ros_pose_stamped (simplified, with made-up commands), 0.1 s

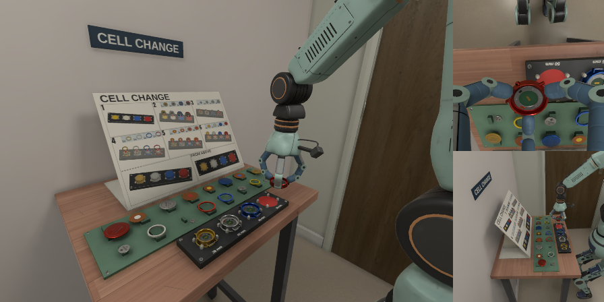R 291 -79 918, 1 0 -100, 55 84 0, 45, tips 0 -31 133, 27 15 134, -27 15 134. Base. Camera 27 396 1179, 67 -67 -31, -70 -71 3
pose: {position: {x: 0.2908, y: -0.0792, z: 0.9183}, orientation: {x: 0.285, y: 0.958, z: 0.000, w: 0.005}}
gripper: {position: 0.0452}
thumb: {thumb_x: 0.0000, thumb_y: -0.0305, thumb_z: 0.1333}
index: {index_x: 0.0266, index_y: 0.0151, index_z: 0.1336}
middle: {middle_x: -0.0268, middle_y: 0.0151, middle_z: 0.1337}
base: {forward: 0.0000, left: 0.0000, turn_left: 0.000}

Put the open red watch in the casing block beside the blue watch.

pose: {position: {x: 0.2916, y: -0.0639, z: 0.9173}, orientation: {x: 0.114, y: 0.993, z: 0.001, w: 0.005}}
gripper: {position: 0.0307}
thumb: {thumb_x: 0.0000, thumb_y: -0.0254, thumb_z: 0.1319}
index: {index_x: 0.0191, index_y: 0.0112, index_z: 0.1301}
middle: {middle_x: -0.0193, middle_y: 0.0112, middle_z: 0.1302}
base: {forward: -0.0002, left: -0.0001, turn_left: 0.000}
